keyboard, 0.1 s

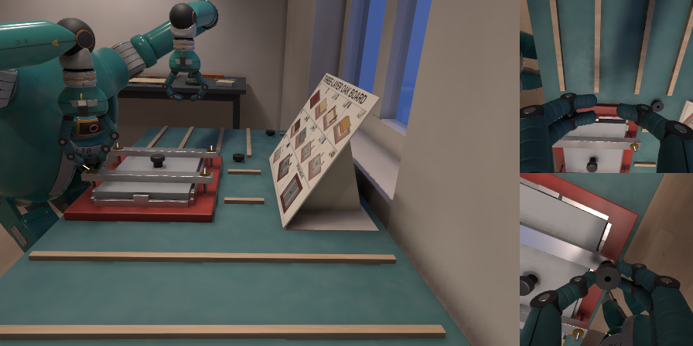R -351 255 718, 0 100 0, -89 0 -46, 25, tips 0 -21 144, 12 21 146, -12 21 146. L -215 197 1079, 1 100 0, 100 -1 4, 23, tips 0 21 130, 12 -19 130, -12 -19 131. Base. Camera 1178, 1 36 93, 100 -4 0

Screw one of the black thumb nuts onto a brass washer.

R> d1 s1 q4 x15
